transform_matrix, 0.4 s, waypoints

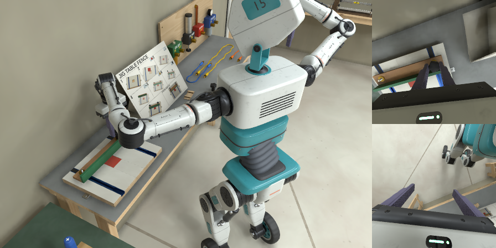R 310 -340 292, -1 0 -100, 0 100 0, 128. L 329 536 82, 0 0 -100, 40 -91 0, 35. Base. Camera -721 755 965, 68 -37 -63, -48 -88 0
right matrix: -1.000 -0.001 -0.007 0.310 -0.001 1.000 0.003 -0.340 0.007 0.003 -1.000 0.292; gripper: 0.128
left matrix: 0.915 0.404 0.003 0.329 0.404 -0.915 -0.002 0.536 0.002 0.003 -1.000 0.082; gripper: 0.035
base: 0.000 0.000 0.000

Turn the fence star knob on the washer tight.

left matrix: 0.916 0.402 0.003 0.329 0.402 -0.916 -0.002 0.536 0.002 0.003 -1.000 0.082; gripper: 0.047
